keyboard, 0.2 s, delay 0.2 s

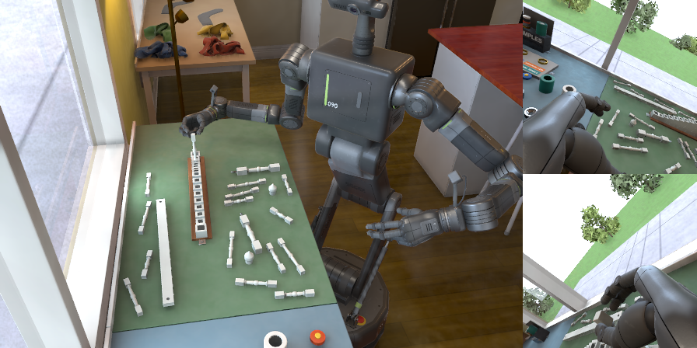R -258 914 1507, 11 6 -99, -99 -3 -11, 25, tips 15 27 124, 24 67 126, 6 66 126, -9 39 64, -21 39 59. L 322 817 905, -54 50 68, 78 0 62, 96, tips 15 12 123, 23 -106 124, 6 -106 125, -10 -40 66, -22 -39 60. Base. Camera 1893, 0 59 80, 100 0 0

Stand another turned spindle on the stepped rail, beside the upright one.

R> a3 r23 w12 i3 q6 j2 ring 0 1 1
